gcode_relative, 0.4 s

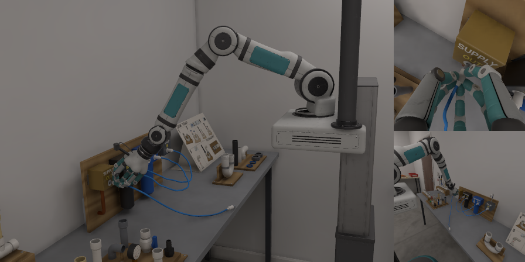R 744 244 200, 64 19 -74, -22 -88 -42, 9, tips 0 -14 146, 24 -5 147, 7 11 146, -5 10 144, -9 -7 144. Base. Camera -102 1436 711, 39 -90 -22, -92 -39 -4

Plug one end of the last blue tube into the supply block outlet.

G91 G1 X3.8 Y-0.2 Z-4.7 A0.0 B0.0 C0.0 S0.0
M100 (thumb) 0.0 -3.6 1.8
M100 (index) 4.9 -1.5 3.9
M100 (middle) 3.0 3.1 4.2
M100 (ring) -3.0 3.2 3.6
M100 (little) -4.2 -1.2 2.7
